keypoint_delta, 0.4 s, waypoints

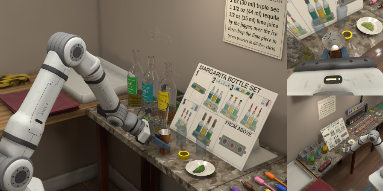R 83 835 1531, 82 58 6, 7 0 -100, 30. Base. Camera 865, 0 38 92, 100 0 0

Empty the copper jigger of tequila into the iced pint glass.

R500500500501500496500500505
